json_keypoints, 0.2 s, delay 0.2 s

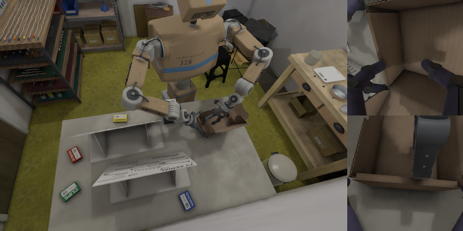R 402 -91 43, 7 64 -76, 100 -8 3, 126, tips 0 -90 136, 0 92 135. L 423 -50 58, -1 -53 -85, 16 84 -53, 56, tips 0 34 146, 0 -38 146. Base. Camera 757 -509 973, -44 27 -85, 44 90 6
{"right": {"points": [393.0, -167.6, 134.7, 329.0, -84.9, 40.9, 474.5, -96.6, 45.0], "thumb": [0.0, -90.1, 135.8], "index": [0.0, 91.8, 135.4]}, "left": {"points": [423.8, 14.0, 159.5, 428.5, -18.1, 38.0, 416.6, -81.3, 77.6], "thumb": [0.0, 33.7, 146.2], "index": [0.0, -38.5, 145.9]}, "base": [0.0, 0.0, 0.000]}

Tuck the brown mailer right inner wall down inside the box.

{"right": {"points": [393.7, -161.7, 123.6, 330.8, -76.9, 31.0, 476.2, -89.8, 35.4], "thumb": [0.0, -91.5, 135.2], "index": [0.0, 90.9, 134.9]}, "left": {"points": [421.1, 9.1, 141.7, 425.4, -19.6, 21.4, 416.4, -72.6, 48.9], "thumb": [0.0, 33.9, 146.2], "index": [0.0, 0.7, 138.8]}, "base": [0.2, 0.0, 0.000]}
